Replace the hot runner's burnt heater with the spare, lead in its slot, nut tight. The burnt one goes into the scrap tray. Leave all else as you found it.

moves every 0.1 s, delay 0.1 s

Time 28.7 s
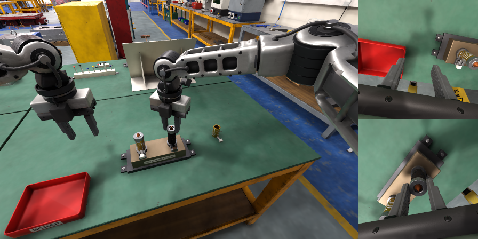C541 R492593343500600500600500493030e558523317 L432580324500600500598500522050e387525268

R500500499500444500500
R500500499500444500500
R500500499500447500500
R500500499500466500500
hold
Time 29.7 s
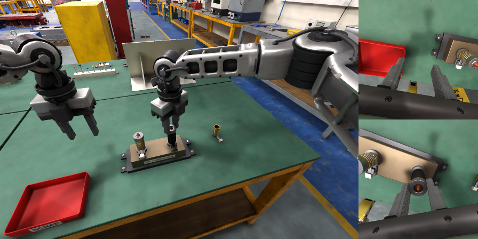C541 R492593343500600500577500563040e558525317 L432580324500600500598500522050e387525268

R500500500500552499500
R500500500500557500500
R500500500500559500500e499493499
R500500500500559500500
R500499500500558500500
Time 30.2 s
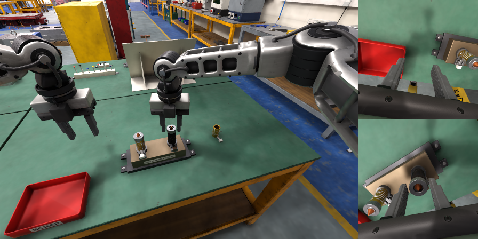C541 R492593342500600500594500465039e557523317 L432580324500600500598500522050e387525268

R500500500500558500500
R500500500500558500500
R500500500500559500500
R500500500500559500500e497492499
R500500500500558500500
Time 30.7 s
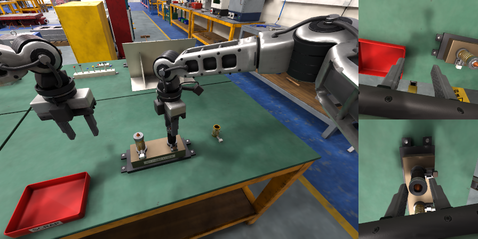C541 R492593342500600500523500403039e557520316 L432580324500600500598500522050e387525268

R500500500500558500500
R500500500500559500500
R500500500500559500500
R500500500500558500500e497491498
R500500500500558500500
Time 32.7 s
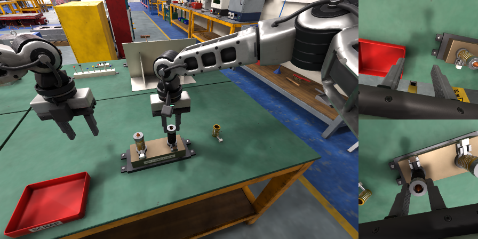C541 R492593342500600500408500461030e555516316 L432580324500600500598500522050e387525268

R500500500500444500500
R500500500500444500500
R499500500500443500500
R499500500500443500500
R499500500500444500500
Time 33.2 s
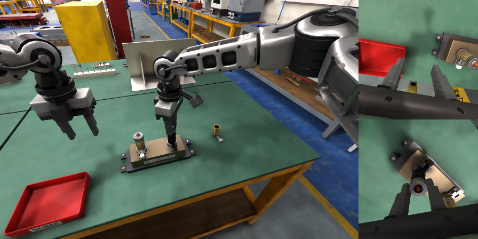C541 R492593342500600500499500400030e556520316 L432580324500600500598500522050e387525268

R499500500500444500500
R499499500500444500500e501502500
R499499500500444500500
R499498499500444500500
R499498499500444500500
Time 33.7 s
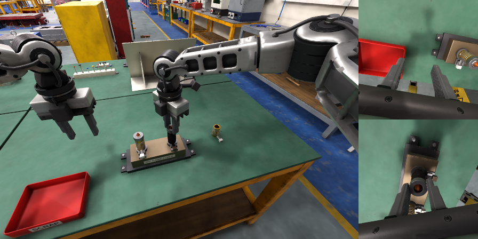C541 R492592342500600500586500449030e557522317 L432580324500600500598500522050e387525267

R499497499500443500500
R500497499500443500500e502501500
R500496499500444500500
R500496499500444500500
R500499500499444500500
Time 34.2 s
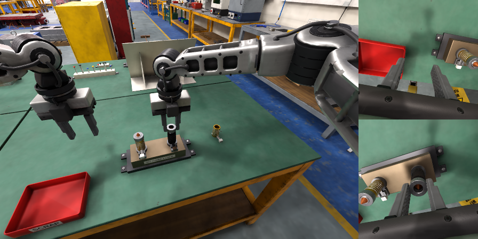C541 R492592342500600500587500550030e558524317 L432580324500600500598500522050e387525268

R500500500499448500500
R500500500500467500500
hold
R500500500500498500500
hold
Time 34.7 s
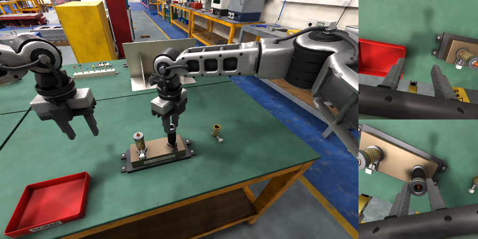C541 R492592342500600500561500580030e558526317 L432580324500600500598500522050e387525268

hold
R500493500 L506500502
R500484500e499489499 L514501504
R502472500 L527502507
R506467500500501500500 L537502511
R524483502500507500500 L547503514501501500500
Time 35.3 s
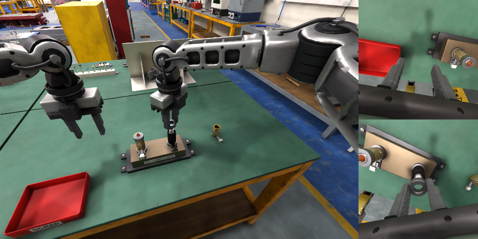C541 R492583343500600500561500579030e560520316 L440581327500600500598500522050e394525274

R541505503500513500500 L553503515
R551522504500518500500 L555503516
R551530503500520499500 L555503516e545498524
R548536503500520499500 L554504515500500500500
R543541503500519500500e530515489 L553503515
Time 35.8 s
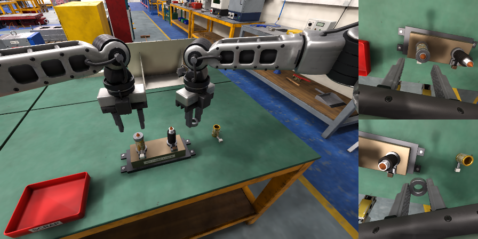C541 R515590344500600500581499559030e581525311 L469582335500600500598500521050e418526288

R530548502500512500500e518516493 L549503514
R515553501500505500500 L542502512
R505549500 L529502509
R501540500 L518501505
R500527500 L508500502
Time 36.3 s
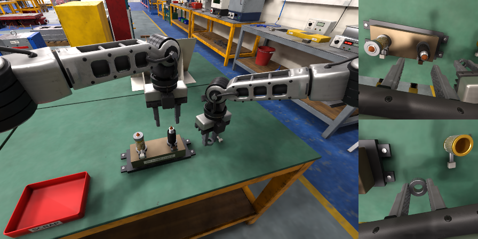C541 R527618344500600500589500546030e584535310 L492583341500600500598500521050e438527292

R499516500 L502500501
R499507500
hold
hold
R500500500500500500519 L499508502
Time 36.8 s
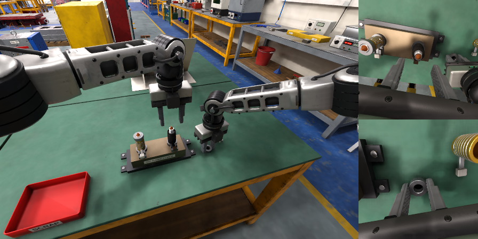C541 R526622344500600500589500546030e583537311 L492583341500600500598500521050e439527292

R500499500 L498517504
R500494500 L499530504
R500487500 L500538502
R500476500 L500534500
R500465500 L499523500
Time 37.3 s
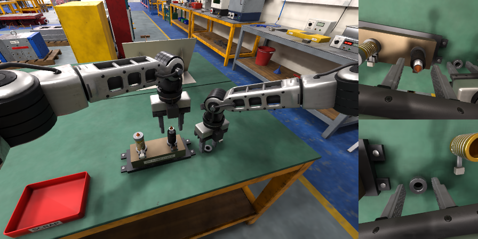C541 R526616344500600500589500546049e584535310 L492599342500600500598500521050e440535292

R500459500 L500511500
R502459503500501500500
R510469516500507500500
R518483530499515500500e499492500
R523496535499520500500
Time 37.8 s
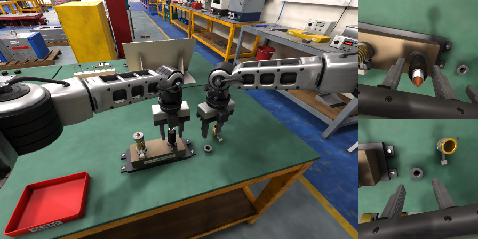C541 R531599351500600500593500535049e587528308 L492602342500600500598500521050e441537292

R522504533500520500500
R516506524500515500500
R509503515501509500500
R504501506501505500500
hold
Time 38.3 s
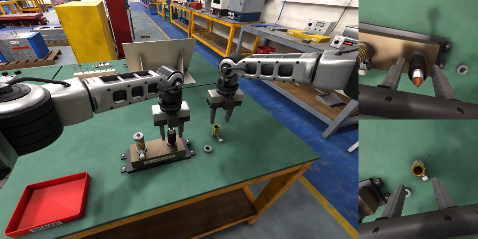C541 R538600362500600500599500513049e585529309 L492602342500600500598500521050e441537292

hold
hold
L500500500500500500460
L500500500500500500460
L500500500500500500467
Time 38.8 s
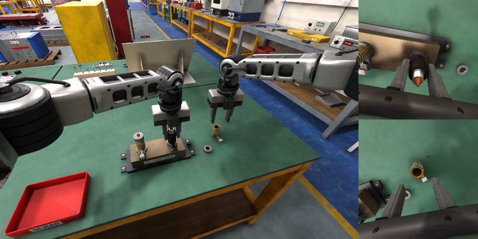C541 R538601362500600500599500512049e585529309 L492602342500600500598500521028e441537292

hold
L500497500
L500491500
L500480500
R500500500 L500468500
L500461500
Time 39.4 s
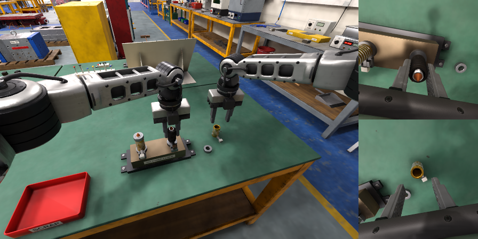C541 R538600362500600500599500512049e585529309 L492596342500600500598500521029e440533292

L500459499
L494463496
L482472490
L468484483
L456495477
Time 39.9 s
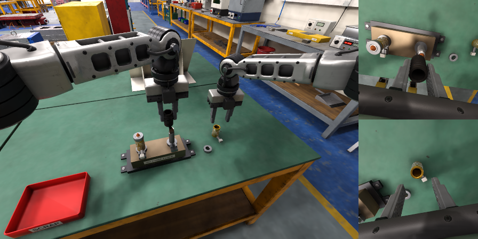C541 R538601362500600500599500512049e585529309 L486578339500600501598500521029e430524291

L450502474
L449505472
L449508472
L449512473
L450516473
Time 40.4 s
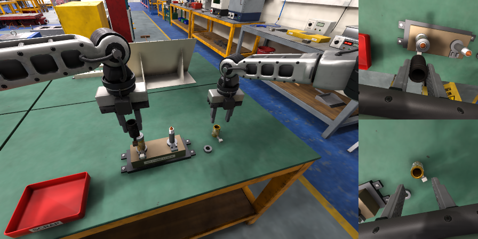C541 R538601362500600500599500512049e585529309 L460579326500600501598499521029e400525279

L452521474e460507467
L453523475
L454524475
L454526475
L454526475
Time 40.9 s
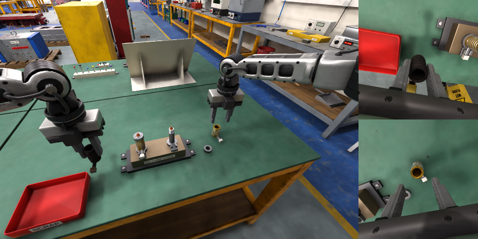C541 R538600362500600500599500512049e585529309 L431593311500600501598500521029e380531259

L456524477
L460521479
L469517483
L480511489
L489506495
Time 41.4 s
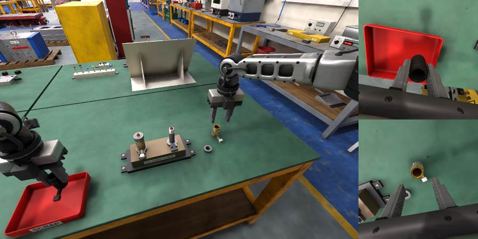C541 R538600362500600500599500512049e585529309 L413603301500600500598499521029e372535242

L496502498
L499500499
hold
hold
L500507500
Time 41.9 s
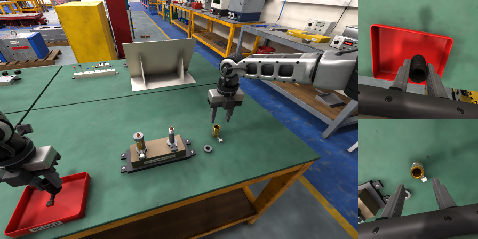C541 R538600362500600500599500512049e585529309 L411604300500600500598500521029e372535241

L500514500
L500521500
L500523500e503504507
L501521500e502504505
L500515501
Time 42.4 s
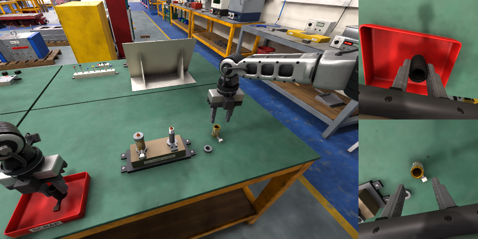C541 R538600362500600500599500512049e585529309 L411615300500600500598500521029e372538243

L500509500
hold
hold
L500500500
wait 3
R500505502 L500500500500500500519
R499510504
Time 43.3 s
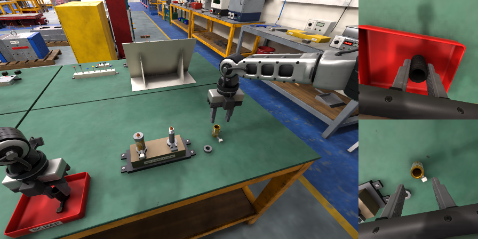C541 R538601362500600500599500512049e585530310 L411616300500600500598500521029e373539243

R499518505 L500495500
R499524506 L500488499
R499528504 L500477499
R500527502500500499500 L501467498
R500521500 L502460493
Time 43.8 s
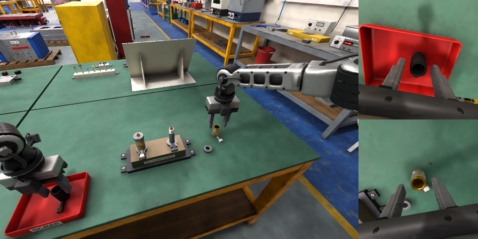C541 R538612364500600500599500512049e581536311 L411609300500600500598500521048e372536241

R500513500 L504459485
R500506500 L505462479
L505467478
L504477483
L503487490
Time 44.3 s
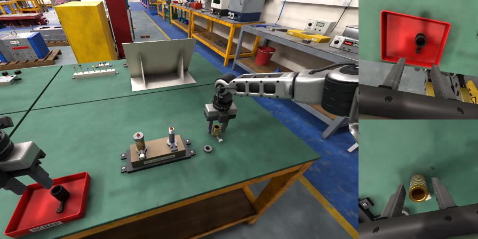C541 R538618364501600500599499512049e580538312 L413589291500600501598500521048e369531233

L502495496
L500498499
hold
hold
R500500500500500500460 L500501500
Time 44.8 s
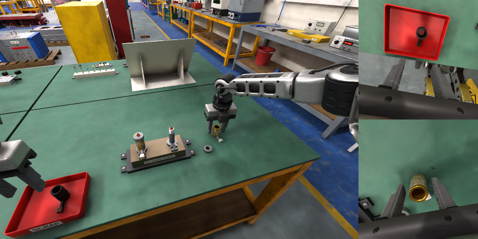C541 R538617364501600500599499512049e580538312 L414587289500600500598500521048e369530232

R500500500500500500460
R500500500500500500462
hold
R500499500
R500493500
R499484500
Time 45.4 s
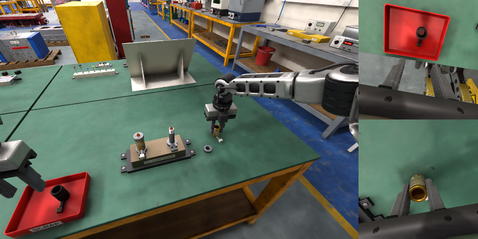C541 R538617364501600500599499512028e580537312 L414587289500600500598500521048e369531232

R492472496
R483462492500501500500
R472458487500502500500
R463458482499503500500e489477503
R459460479499504500500
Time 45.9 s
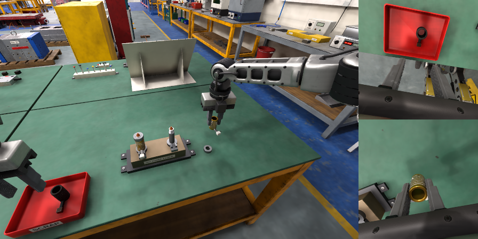C541 R528600360500600500600500510028e579528312 L414587289500600500598500521048e369530232

R457461479500504500500
R455465478500504500500
R453471477500504500500
R454481477500504500500
R457490479500503501500
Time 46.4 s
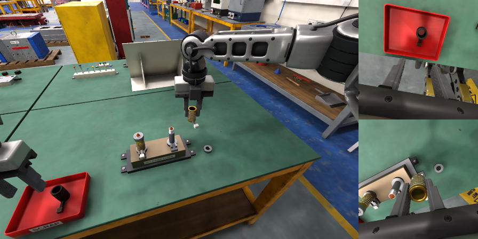C541 R502581347501600500600499501028e566519315 L414587289500600500598500521048e369531232

R468497484500502501500e476495503
R481500490e486496501
R492500496
hold
hold
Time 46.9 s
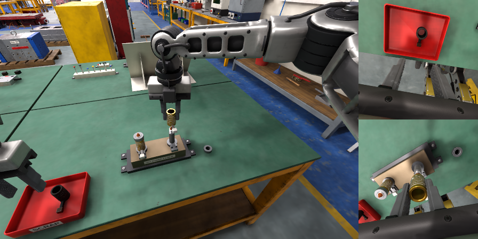C541 R492580342500600500600500499028e559518316 L414587289500600500598500521048e369531232

hold
R500506500500501500500
R500513500
R500517500
R500517500
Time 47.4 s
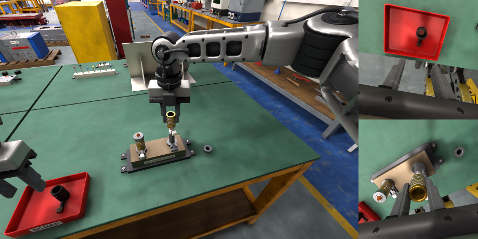C541 R492585343500600500600500498028e558520316 L414587289500600500598500521048e369531232

R500517500
R501517500
R501516500
R500516500500501500500
R500516500
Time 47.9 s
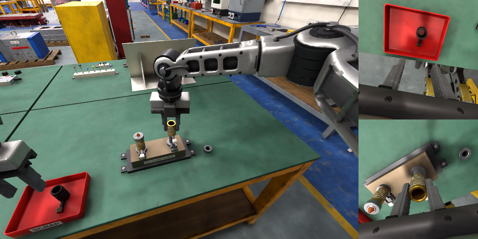C541 R492594343500600500600500498028e558525317 L414587289500600500598500521048e369531232

R500516500
R500514500
R500511500
R500509500
R500507500
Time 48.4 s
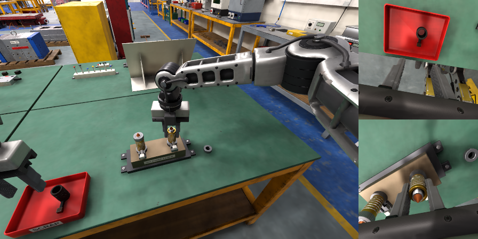C541 R492602343500600500600500498028e557529317 L414587289500600500598500521048e369531232

R500504500
hold
hold
R500500500
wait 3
R500500500500500500518
hold
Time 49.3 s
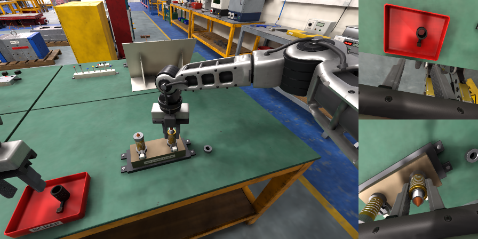C541 R492602343500600500600500498042e557529317 L414587289500600500598500521048e369531232

hold
hold
R500497500
R500491500
R500481500
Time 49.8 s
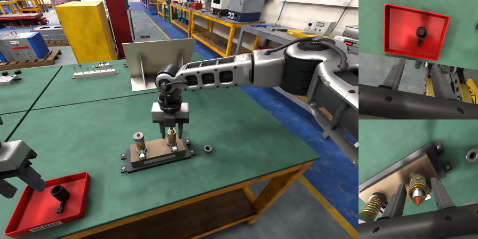C541 R492599343500600500600500498046e557528317 L414587289500600500598500521048e369531232

R500469500
R504462500500499500500
R513464500500498500500
R527478500499495500500
R543499502500491500500
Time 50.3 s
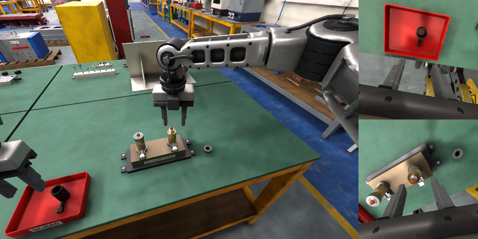C541 R498584343500600500600500502046e564521316 L414587289500600500598500521048e369531232

R554519502500488500500
R555531501500486500500e544512487
R548537500499488500500
R537541500500491499500
R525540501500495499500
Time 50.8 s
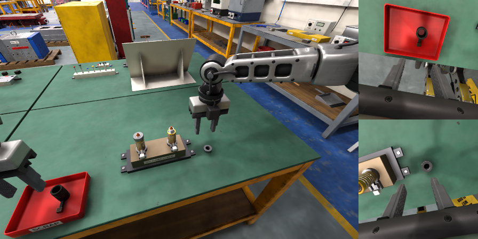C541 R524600343500600500597500523046e585528309 L414587289500600500598500521048e369530232

R511530500500498500500
R502518500
R500508500
hold
hold
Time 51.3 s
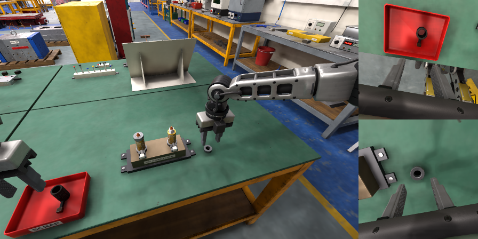C541 R527609343500600500597500525046e586532309 L414587289500600500598500521048e369530232

R499506501
R499514503
R499522504
R499525503
R499523502
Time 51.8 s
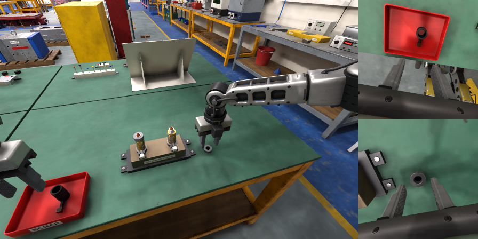C541 R527619344500600500597500525046e584536310 L414587289500600500598500521048e369530232

R499517501
R500509500
hold
hold
R500499500500500500460
R500500500500500500460
